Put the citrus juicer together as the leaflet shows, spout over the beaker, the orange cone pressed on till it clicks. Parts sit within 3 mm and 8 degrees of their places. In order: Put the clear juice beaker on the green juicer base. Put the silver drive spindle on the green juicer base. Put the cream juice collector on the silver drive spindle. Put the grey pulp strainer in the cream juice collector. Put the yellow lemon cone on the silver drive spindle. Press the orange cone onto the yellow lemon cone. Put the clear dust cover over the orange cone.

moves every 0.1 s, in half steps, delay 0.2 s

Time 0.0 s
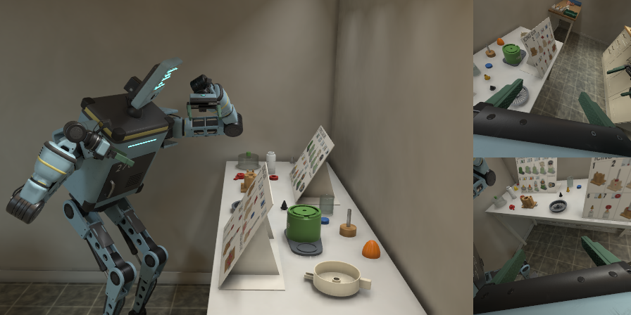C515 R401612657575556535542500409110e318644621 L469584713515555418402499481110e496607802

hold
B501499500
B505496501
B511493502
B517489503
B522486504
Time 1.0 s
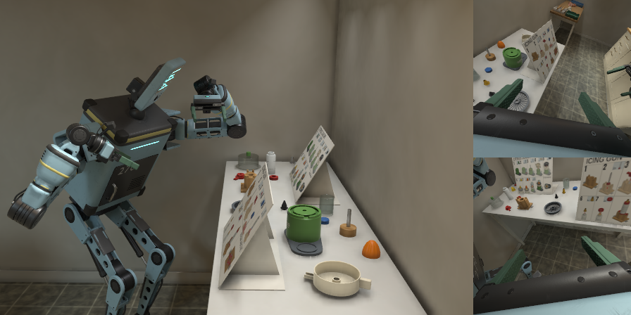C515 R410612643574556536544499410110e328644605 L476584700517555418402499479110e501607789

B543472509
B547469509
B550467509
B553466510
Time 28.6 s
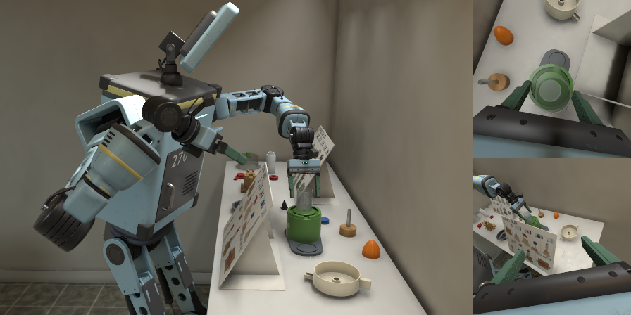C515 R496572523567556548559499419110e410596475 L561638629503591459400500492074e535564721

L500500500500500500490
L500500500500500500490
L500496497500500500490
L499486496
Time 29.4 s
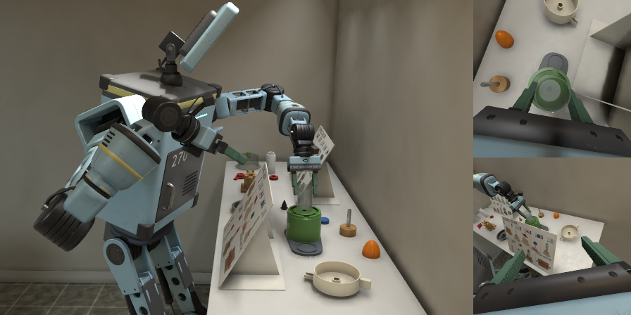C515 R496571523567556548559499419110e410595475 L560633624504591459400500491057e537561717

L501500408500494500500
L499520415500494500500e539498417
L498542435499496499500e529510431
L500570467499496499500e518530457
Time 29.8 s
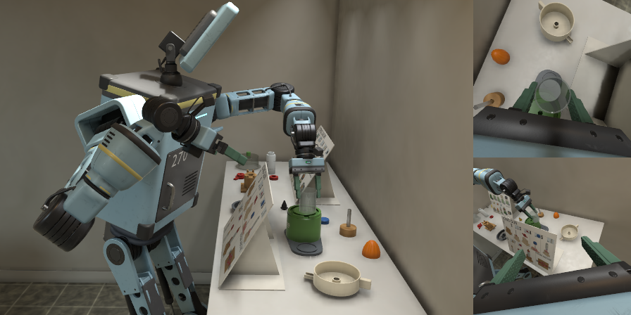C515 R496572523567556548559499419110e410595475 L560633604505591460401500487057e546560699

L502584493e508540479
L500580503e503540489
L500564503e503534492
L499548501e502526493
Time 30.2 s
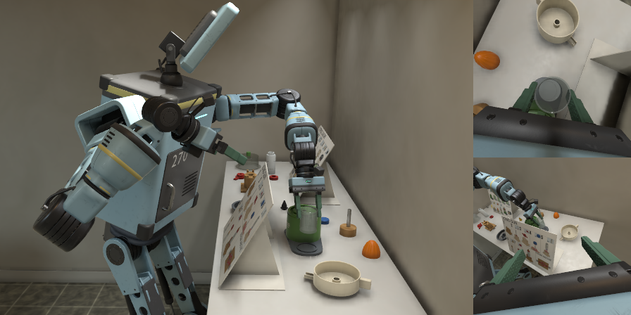C515 R496571523567556548559499419110e410595475 L560649600506591459401500486057e549567692

L501534501e500518494
L501522501e500510497
L499516501499500501500e501508499
L499508501
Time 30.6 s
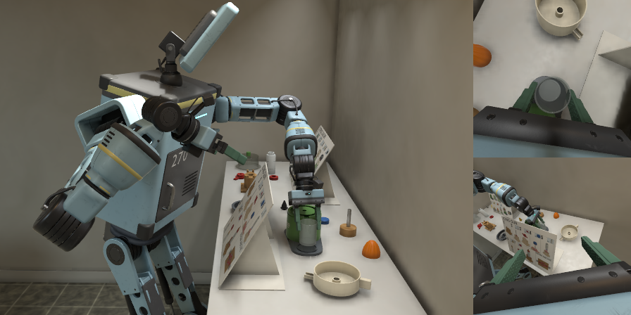C515 R496571523567556548559499419110e409595475 L560658600506591459401500486057e549571691

L501502499
hold
hold
hold
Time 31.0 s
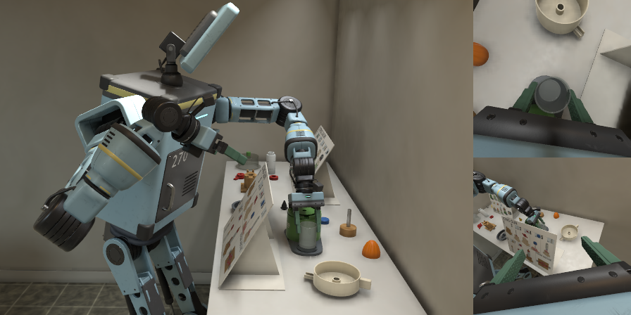C515 R496572523567556548559499419110e410596475 L560659600506591459401500486057e550572691

L500500503
L498502507501500499500
L498506507
L498508504503500500500
L500510503
L500510500
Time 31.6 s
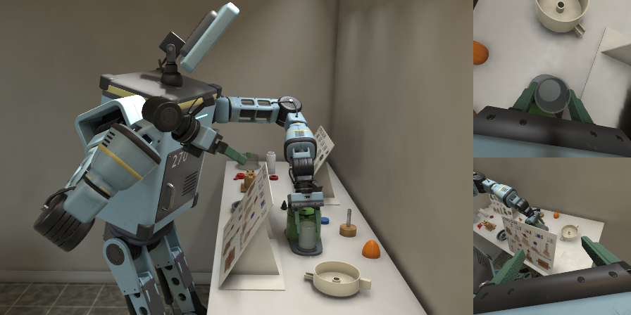C515 R496572523567556548559499419110e410596475 L560660601506591459401500486057e550573691

L500512500
L500512500
L500510500
L500500500
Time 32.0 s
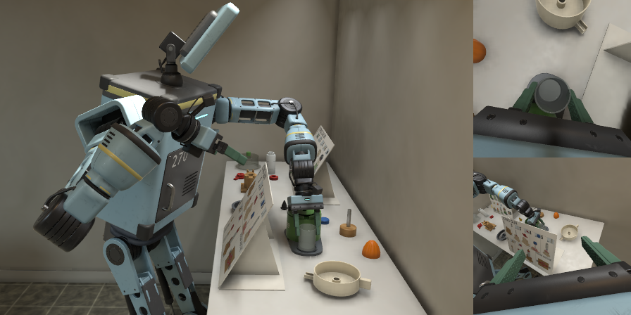C515 R496572523567556548559499419110e410596475 L560662601506591460401500486057e550574690

hold
hold
hold
hold
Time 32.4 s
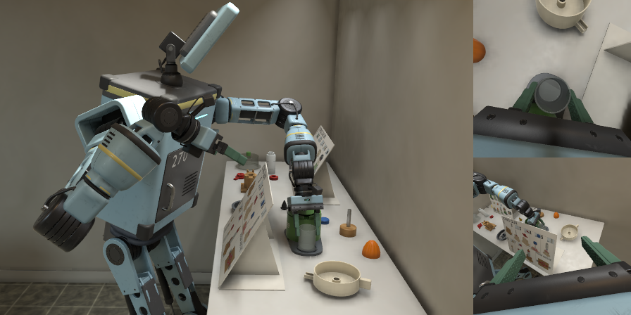C515 R496572523567556548559499419110e410596475 L560662601506592460401500486057e550574690

hold
L500500500500500500514
hold
hold
hold
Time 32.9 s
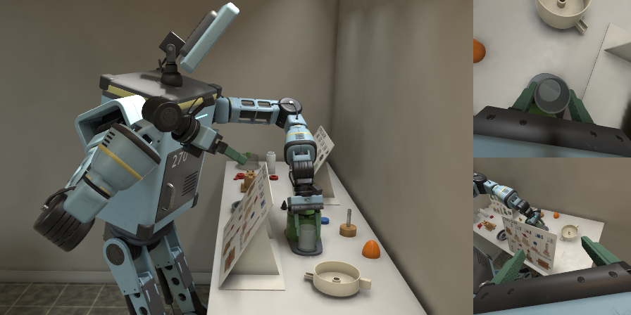C515 R496572523567556548559499419110e410596475 L560662601506592460401500486071e550574690

L500496500
L500486500
L500470500
L500452500
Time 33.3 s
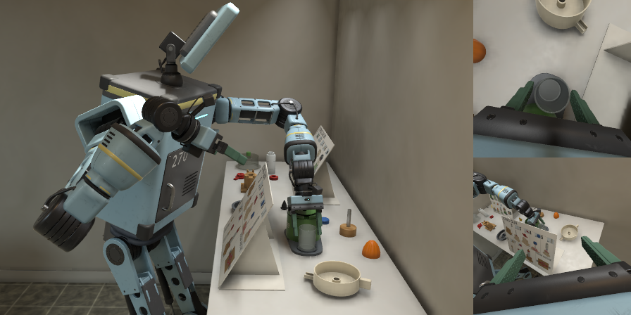C515 R496572523567556548559499419110e410596475 L560661601506592460401500486071e550573691

L504446504500492500500
L513452512500476500500
L526462520500466500500
L537472526500464500500e493484522
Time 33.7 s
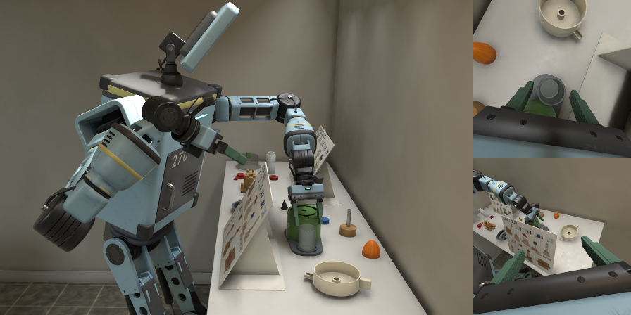C515 R496572523567556548559499419110e410596475 L561650603509591461403500477071e549568694

L539480529500462500500e493486519
L542484532500462500500e492492521
L541488533500462500500e493496519
L542492535500462500500e493498517
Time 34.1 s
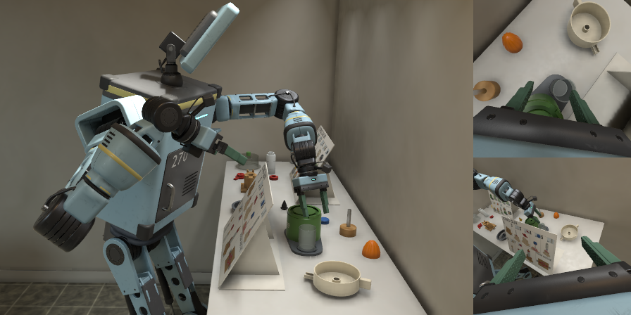C515 R496571523567556548559499419110e410596475 L570645609520591465413500451071e547566699

L542494535500464500500e494500514
L543490534499464499500e495498512
L542496535500462500500e497500508
L542496535500462500500
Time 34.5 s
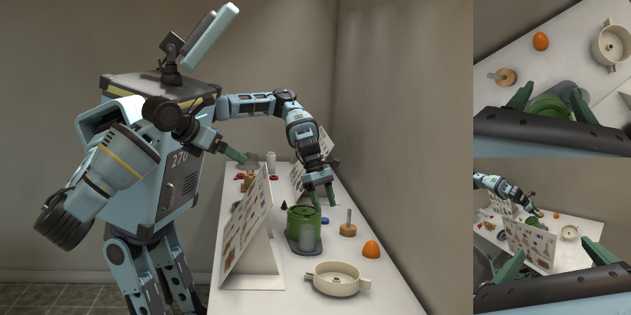C515 R496572523567556548559499419110e410596475 L579643617529591471430500428071e546565702

L543492534499462499500
L540500536500462500500
L543498536500464500500
L542500535500464500500
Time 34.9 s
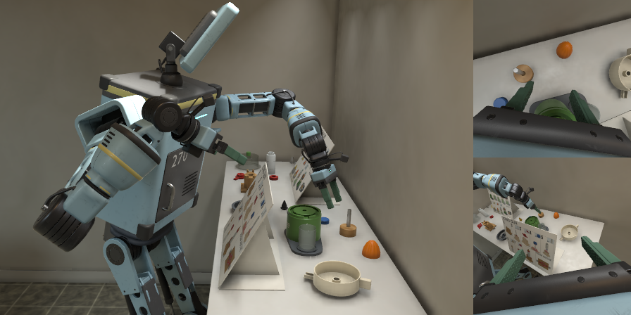C515 R496572523567556548559499419110e410596475 L588642624537591481454499411071e545566704

L540502536500462500500
L540504536500462500500e503498492
L538510533500464500500
L534514529500466500500
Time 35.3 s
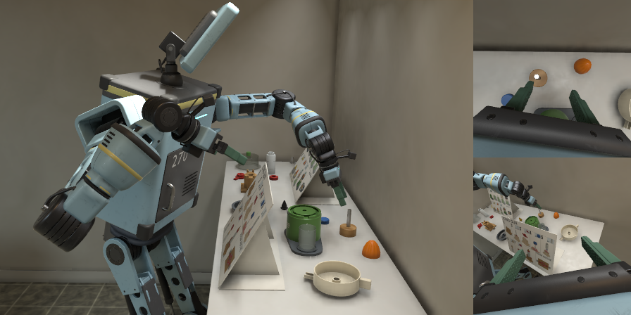C515 R496571523567556548559499419110e410596475 L597643632540591491481499402071e545566703

L526518523500472500500
L515518514501480499500
L507516507501488499500
L503510503
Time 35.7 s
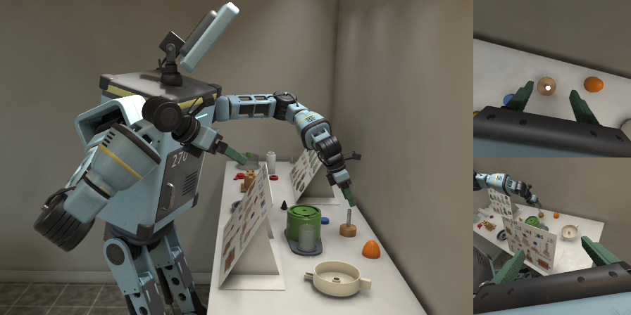C515 R496572523567556548559499419110e410596475 L603646637541591500502499400071e546568701

hold
L500502500
hold
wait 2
L500502500500506500463
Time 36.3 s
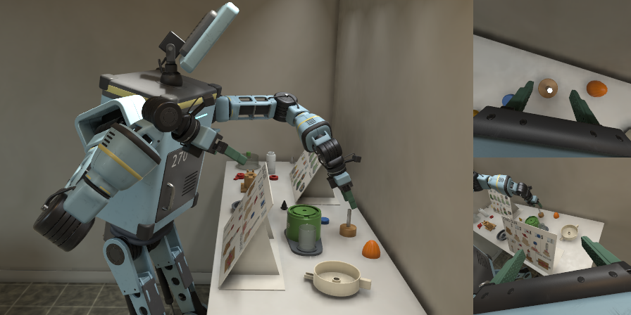C515 R496572523567556548559499419110e410596475 L604648638542591501504500400071e547569700

L501504501500516500500
L503510503500524500500
L504512504500530500500
L503512503500532500500
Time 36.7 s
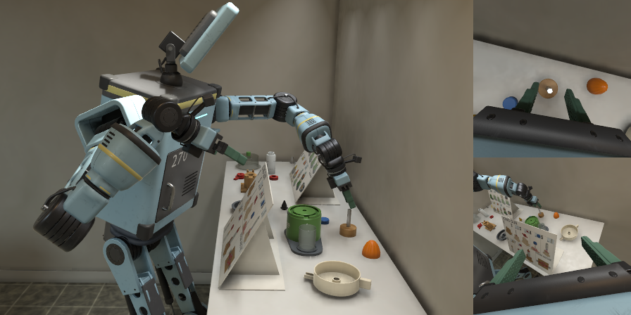C515 R496572523567556548559499419110e410596475 L604649638542591497494500400037e546569702

L501512499500532500500
L499516496500532500500e497500508
L499518496500532500500e498500507
L500520497500528500500e498506504
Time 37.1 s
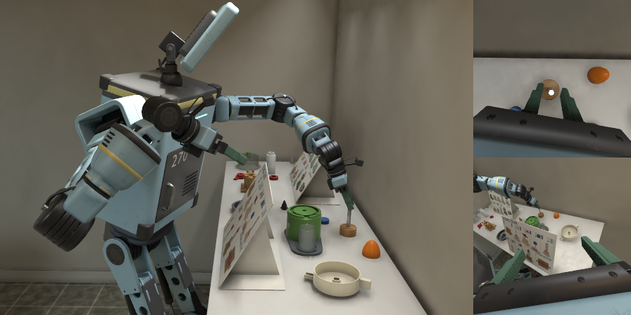C515 R496572523567556548559499419110e410596475 L604652638539591487469500405034e545570704

L499524499500522500500e499510501
L499524499500512500500
L499522499
L499514499
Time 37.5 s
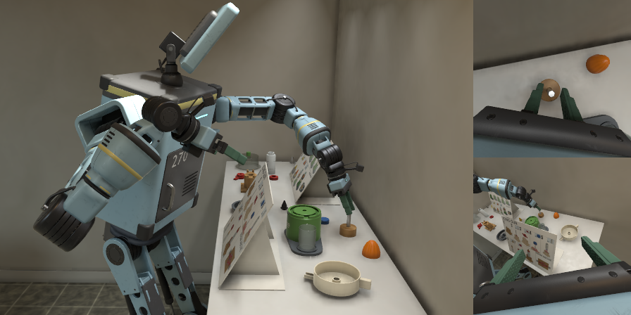C515 R496571523567556548559499419110e410596475 L604657638537591481454500411034e545572705

L500506500
L500502500
hold
hold
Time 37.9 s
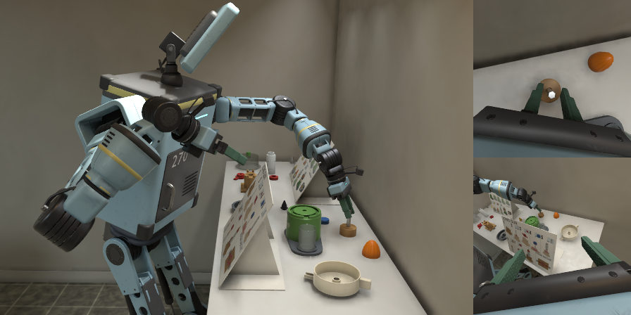C515 R496572523567556548559499419110e410596475 L604659637537591481454500411034e545573704

L500500500500500500466
hold
hold
hold
hold
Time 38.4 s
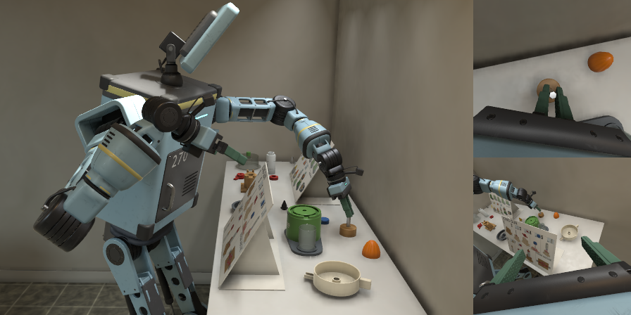C515 R496572523567556548559499419110e410596475 L604659637537591481454500411011e545573704

L500494500
L500484500
L500468500
L499456499499502501500
L497442497499510501500
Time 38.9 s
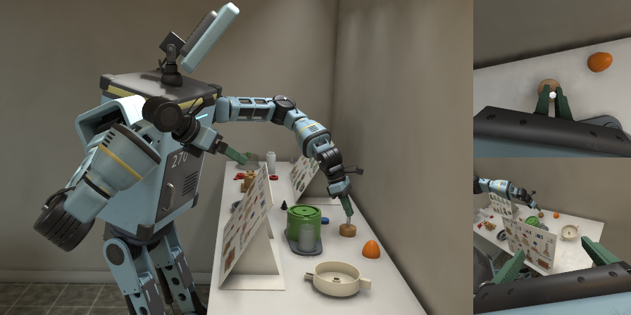C515 R496572523567556548559499419110e410596475 L604657637537591481454500411011e544572705

L489432497500518500500
L471420491500524500500e484460527
L450416486500528500500
L427426482500530500500
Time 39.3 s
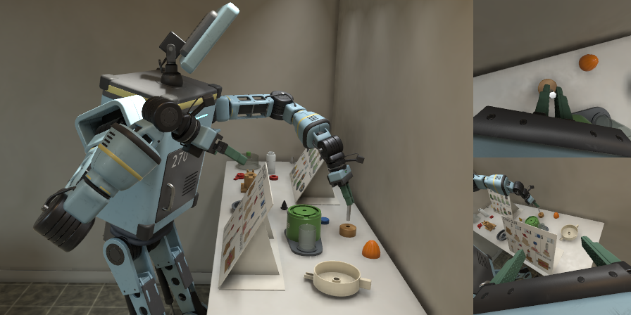C515 R497572523567556548559499419110e410596475 L602643637534591477446500416011e542565710

L411446478500530500500
L402460475500530500500
L398474476500532500500
L398490476500530500500
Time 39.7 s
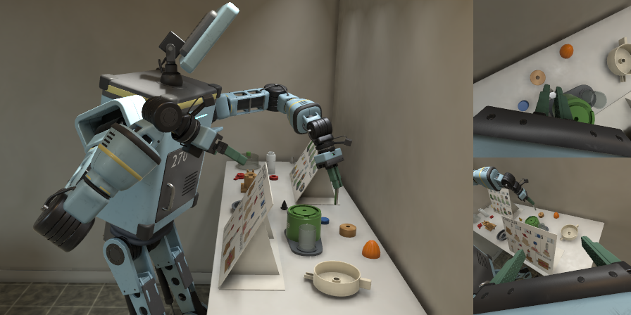C515 R496572523567556548559499419110e410596475 L585628632529591470429500430011e537561718

L404502476500528503500e492496509
L432518483500522503500
L464526489500514500500
L485528495
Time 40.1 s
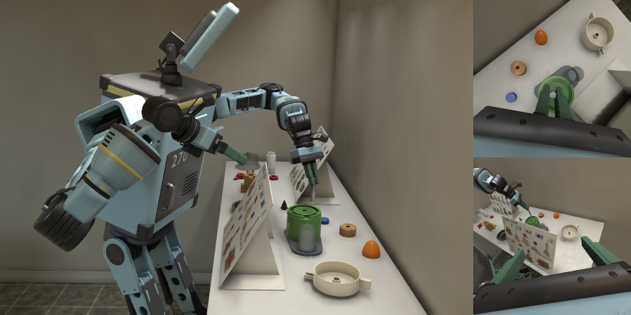C515 R496571523567556548559499419110e410595475 L564626627522591465415500447011e535561720

L496518498
L500510500
L500504500
L500502500
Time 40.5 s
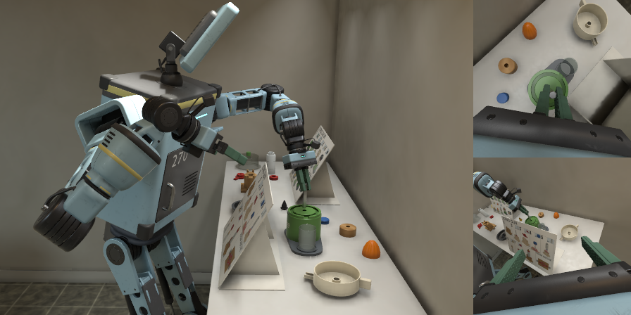C515 R496572523567556548559499419110e410596475 L561632626520591464413500451011e535562720

hold
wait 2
L500502500
L501504501500502500500
L501506501
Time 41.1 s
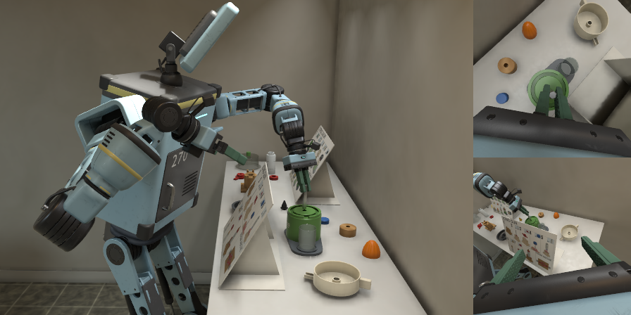C515 R496572523567556548559499419110e410596475 L561632626520591464413500451011e535563720

L501508501
L500510500
L500510500
L500510500
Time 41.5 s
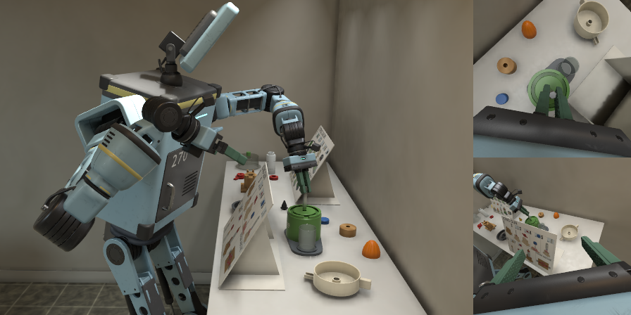C515 R496572523567556548559499419110e410596475 L561634627520591464413500451011e536563719

L500510500
L500512500
L500512500
L500510500
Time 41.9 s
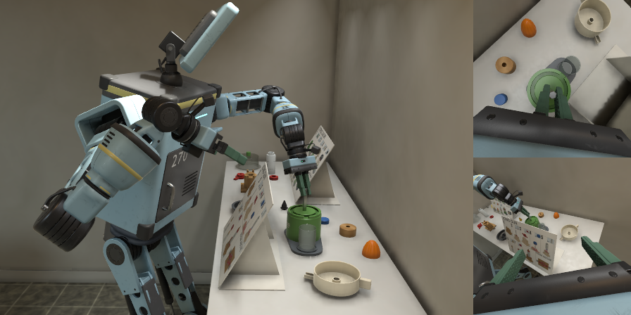C515 R496572523567556548559499419110e410596475 L561636627520591464413500451011e536564719

L500510500
L500512500
L500510500
L500510500
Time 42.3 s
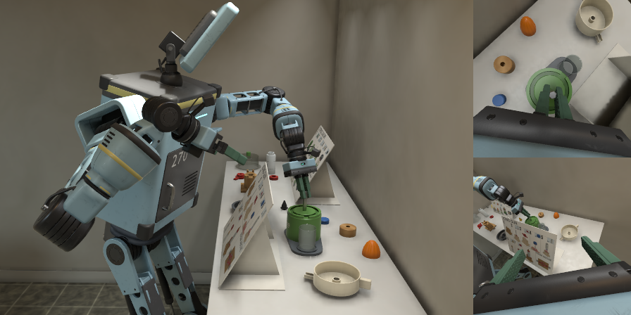C515 R496572523567556548559499419110e410596475 L561639627520591464413500451011e536565719

L500510500
L500500500
hold
hold
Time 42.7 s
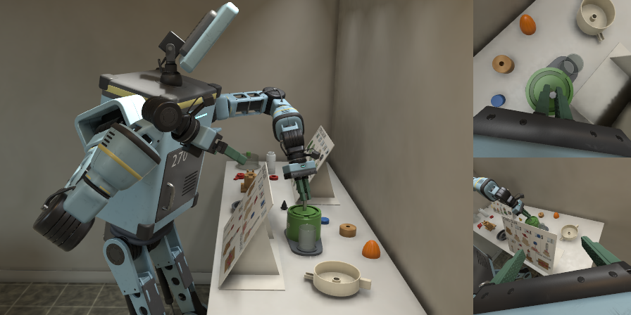C515 R496571523567556548559499419110e410596475 L561640627520591464413500451011e536566719

hold
hold
hold
L500500500500500500515
hold
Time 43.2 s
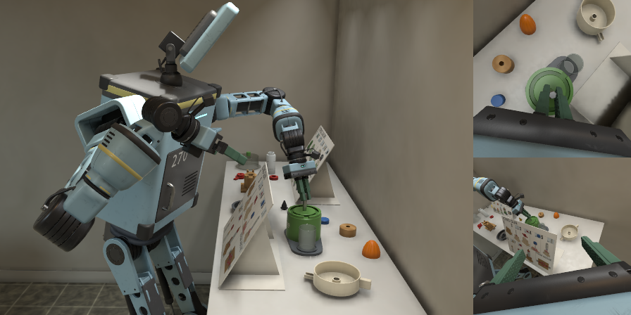C515 R496572523567556548559499419110e410596475 L561640627520591464413500451011e536566719

hold
hold
hold
L500492500
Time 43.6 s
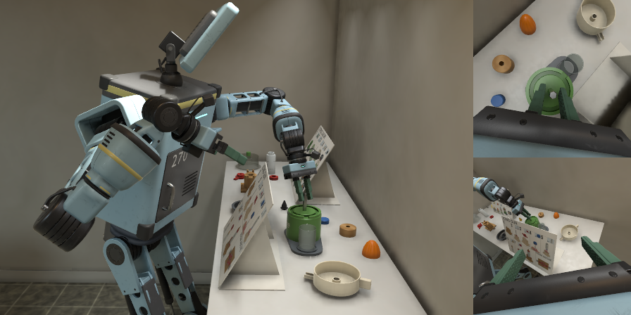C515 R496572523567556548559499419110e410596475 L561640627520591464413500451026e536566719

L499482499
L499466499
L499454499
L499458472500506500500
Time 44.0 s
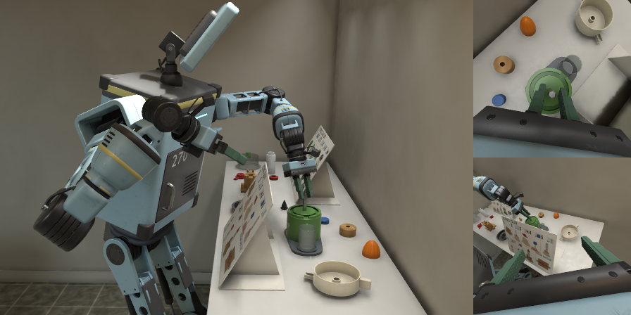C515 R496572523567556548559499419110e410596475 L561636626520591464413500451026e536565719

L497474436500514500500
L497494412500518500500e547486423
L496512402500518500500e549492411
L496522402500518500500e544504405
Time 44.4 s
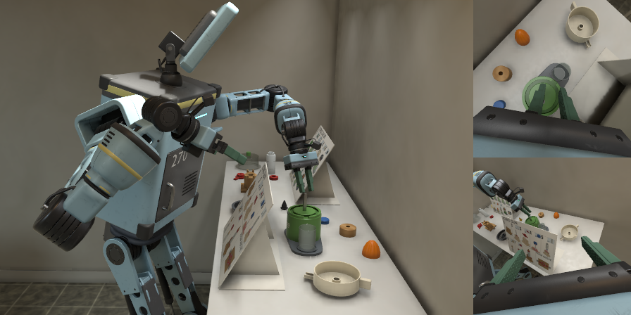C515 R496572523567556548559499419110e410595475 L560630615517591462409500459026e542561710

L494528403500518500500e537512406
L496528402499520499500e528514405
L496532402499518499500e524520406
L496532402499518499500e517522407
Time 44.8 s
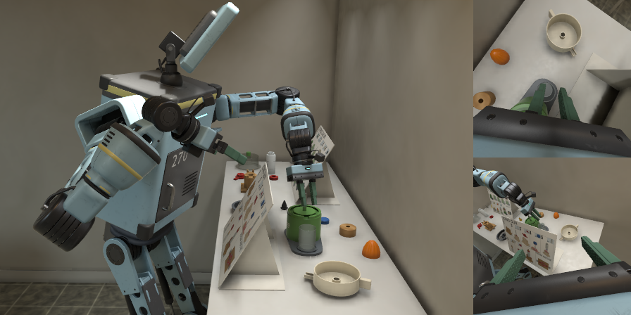C515 R496572523567556548559499419110e410595475 L559636593511591460404500473026e550563688

L494536406500518500500e510528408
L496532405497518500500e502528409
L495540408497518500500e497534409
L495544408499518499500
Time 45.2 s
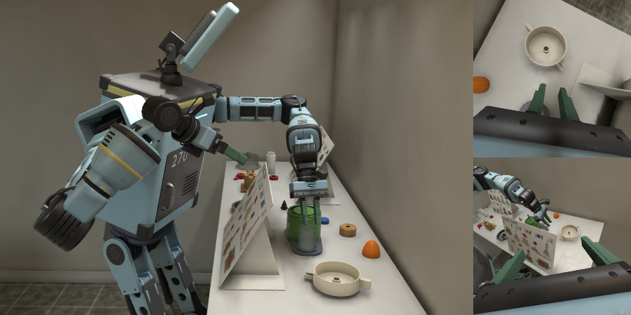C515 R496571523567556548559499419110e410595475 L558643571506591459401500486026e552569667

L497542409499518499500
L496546420499518499500
L498546435499514499500
L500538457499510499500
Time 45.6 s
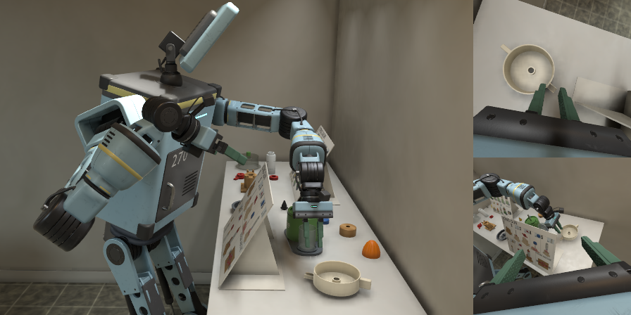C515 R496572523567556548559499419110e410595475 L557653552500591458400500500026e549578648

L500526479499506499500
L502516493
L501510499
L500504500500500500500
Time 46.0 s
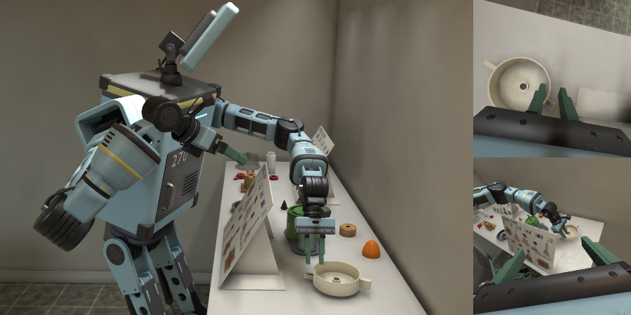C515 R496571523567556548559499419110e410595475 L556659546498590457400501505026e545584641

L500502500
hold
hold
L503510503
L504522504
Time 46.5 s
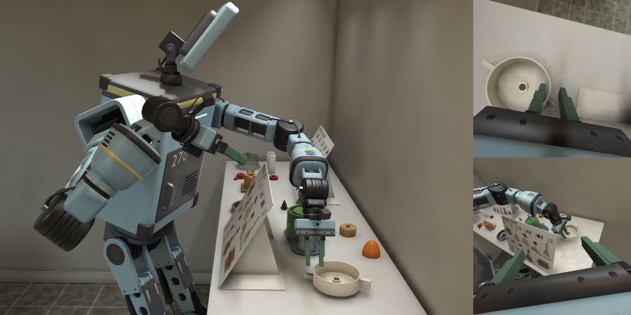C515 R496572523567556548559499419110e410596475 L556660545498590457400501506026e545584641

L503538503
L501546501
L500540500
L500524500
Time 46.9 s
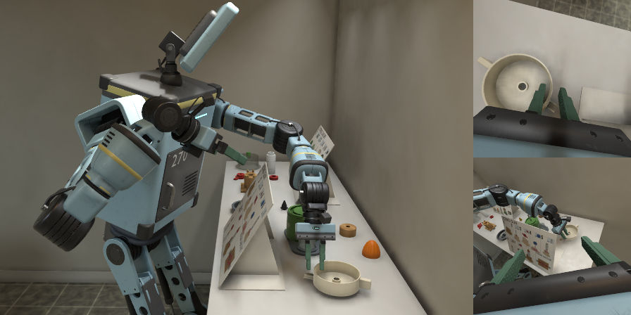C515 R496572523567556548559499419110e410596475 L557666546498590457400501506026e544589640

L500512500
hold
L500502500
hold
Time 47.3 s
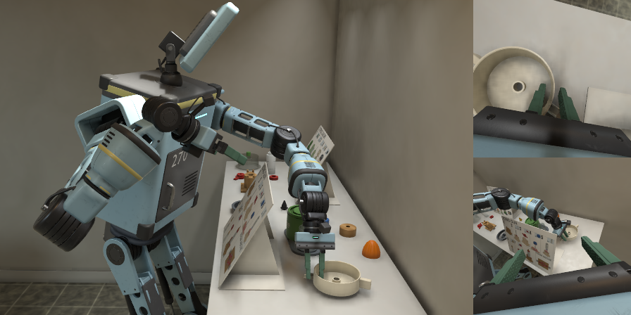C515 R496571523567556548559499419110e410595475 L557671546498590457400501506026e543591639

hold
hold
L500500500499500501474
hold
hold
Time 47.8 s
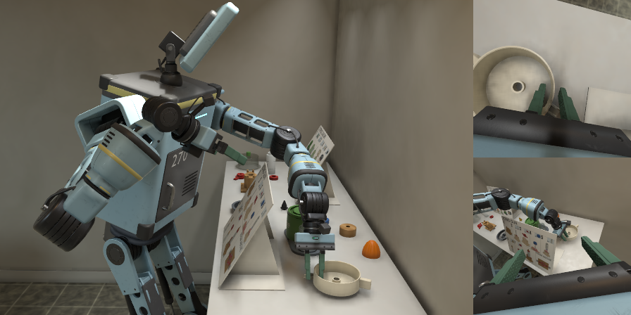C515 R496572523567556548559499419110e410596475 L557671546498590457400500506018e543591639

hold
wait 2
L500496500
L500488500
L500474500500492500500
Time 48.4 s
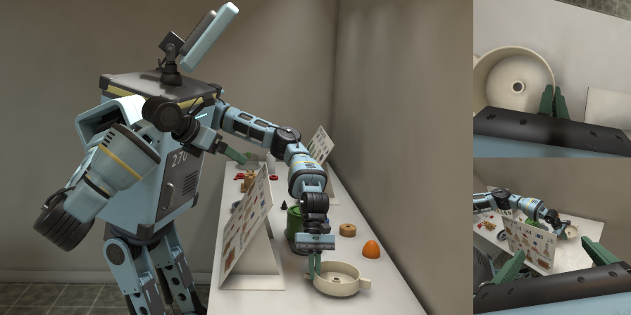C515 R496572523567556548559499419110e410596475 L557671546498590457400500506004e543591639

L503458500500478500500
L507446505501468499500
L508440509501464499500
L508440509500464500500e514444509
